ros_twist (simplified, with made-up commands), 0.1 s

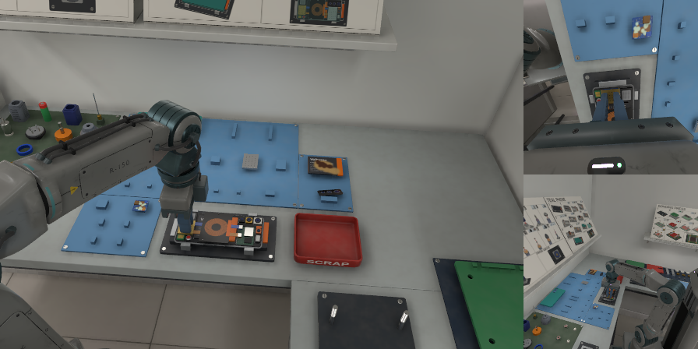R 309 -153 33, 0 -1 -100, 99 -17 0, 10. Base. Camera -253 -221 666, 73 -9 -67, -10 -99 3

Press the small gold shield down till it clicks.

twist: {linear: {x: 0.000, y: 0.000, z: 0.030}, angular: {x: 0.00, y: 0.00, z: 0.00}}
gripper: {position: 0.010}
cmd_vel: {linear: {x: 0.000, y: 0.000}, angular: {z: 0.00}}
